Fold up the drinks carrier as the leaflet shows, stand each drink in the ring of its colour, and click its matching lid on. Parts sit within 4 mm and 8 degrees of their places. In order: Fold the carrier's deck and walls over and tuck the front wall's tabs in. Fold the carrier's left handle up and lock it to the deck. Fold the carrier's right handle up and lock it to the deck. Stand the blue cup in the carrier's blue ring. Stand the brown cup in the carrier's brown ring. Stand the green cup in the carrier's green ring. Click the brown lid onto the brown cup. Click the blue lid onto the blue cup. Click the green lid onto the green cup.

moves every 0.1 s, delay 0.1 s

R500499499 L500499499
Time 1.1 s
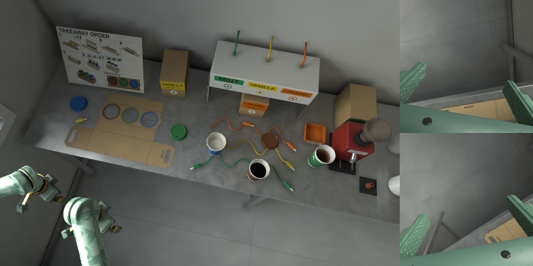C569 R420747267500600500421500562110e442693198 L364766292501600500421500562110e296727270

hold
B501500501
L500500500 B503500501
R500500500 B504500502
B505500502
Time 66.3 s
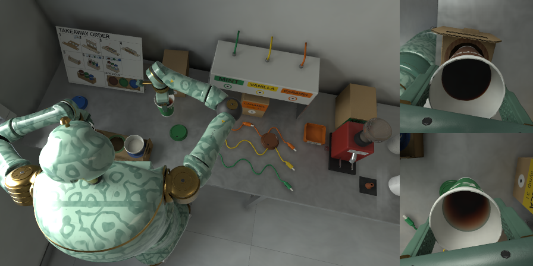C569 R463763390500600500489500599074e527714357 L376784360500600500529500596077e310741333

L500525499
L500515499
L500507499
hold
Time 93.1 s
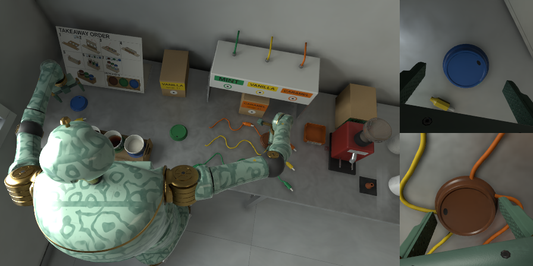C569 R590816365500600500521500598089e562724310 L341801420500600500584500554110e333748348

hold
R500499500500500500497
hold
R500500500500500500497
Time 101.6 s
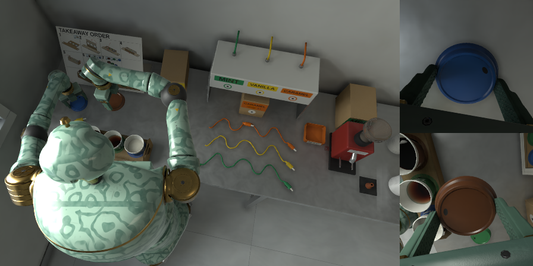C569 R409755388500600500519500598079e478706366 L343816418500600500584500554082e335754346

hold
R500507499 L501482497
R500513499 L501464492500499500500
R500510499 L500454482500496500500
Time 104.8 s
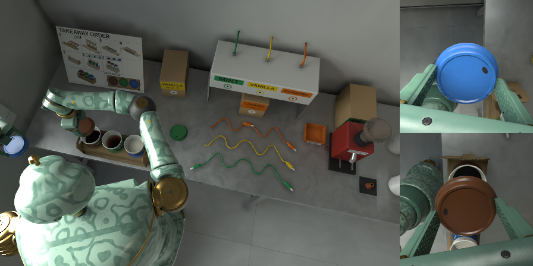C569 R379759360500600500495500600079e451709354 L317756337499600500547500588082e287724275

hold
hold
R500512501
R500523499
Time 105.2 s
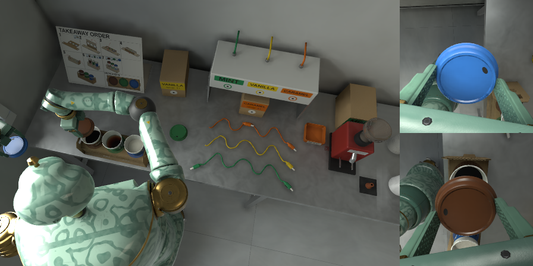C569 R379759359499600500495500600079e451709354 L317756337499600500547500589082e287724274

R500527499
R500523500
R501514500
R501505499
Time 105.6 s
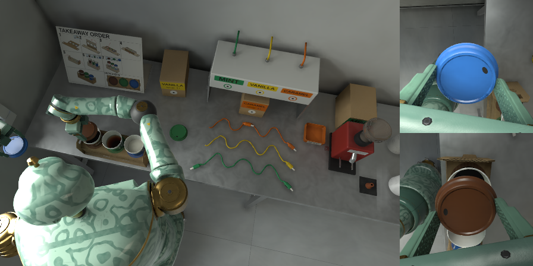C569 R379770359500600500495500600079e451716354 L317756337499600500547500589082e287724275

hold
hold
R498516503
R496532505
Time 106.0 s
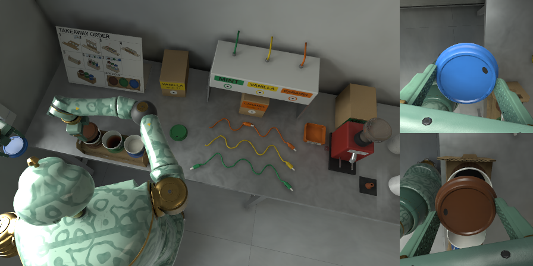C569 R379772360500600500495500600079e451717354 L317755336499600500547500589082e287724275

R496533503
R498523501
R500514500
R501509500
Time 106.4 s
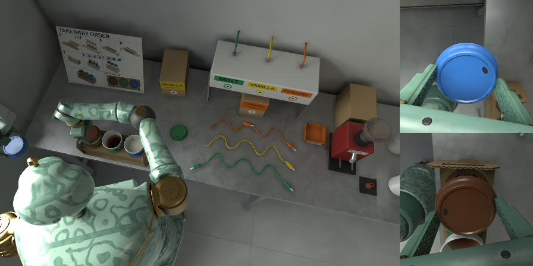C569 R377783361500600500495500600079e449723352 L317756337499600500547500589082e287724275

R501508500
R500510500500500500497
R500511500
hold
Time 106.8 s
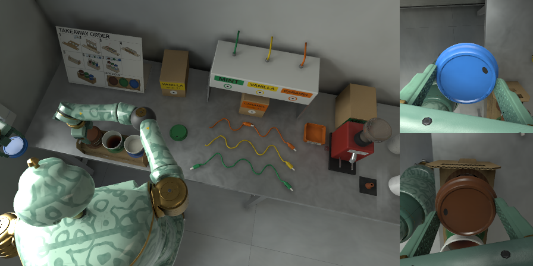C569 R377783361499600500495500600079e449724352 L317755336499600500547500589082e287724275

R501511500
hold
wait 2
R501506500500499499496
R501501500500499499509
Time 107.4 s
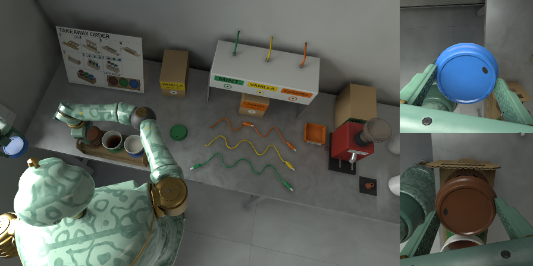C569 R378783361500600500495500600079e449724352 L317755336499600500547500589082e287724275

R500498500
R501496500
hold
hold
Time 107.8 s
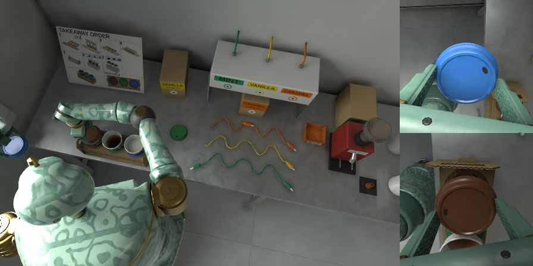C569 R378783361500600500495500600079e449723352 L317755336499600500547500589082e287724275

hold
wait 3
R500496499500500500506
R500493499500499500500
R500494500500491500500e500499500
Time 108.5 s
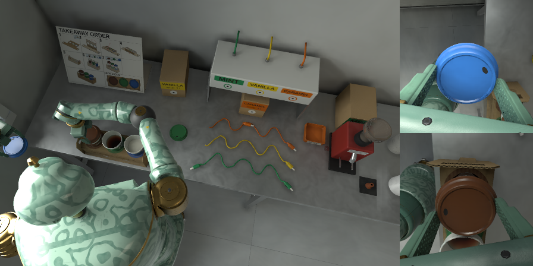C569 R378782361500600500494500600079e449722353 L317756337499600500547500589082e287724275

R500497500500483500500
R500502500500487500500
R500506500
R501510499
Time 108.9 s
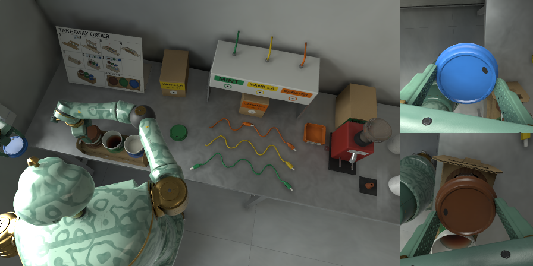C569 R378782361500600500478500597079e449722352 L317756337499600500547500589082e287724275

R501511499
R500510500
R500512500
R501513500
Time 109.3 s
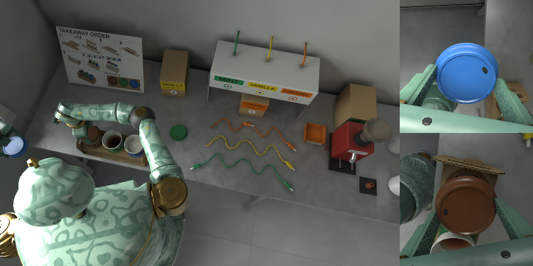C569 R377783361500600500478500598079e449723352 L317755336499600500547500589082e287724275

hold
hold
R501507500500500500509
R501501500
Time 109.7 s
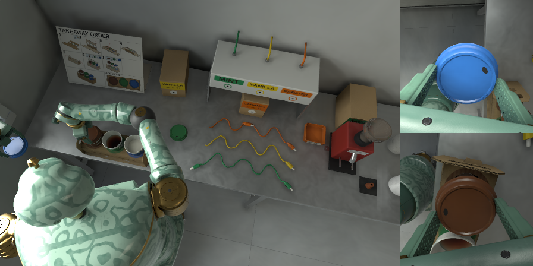C569 R378783361500600500478500598079e449723352 L317756336499600500547500589082e287724275

R501498500
R500496500
hold
hold
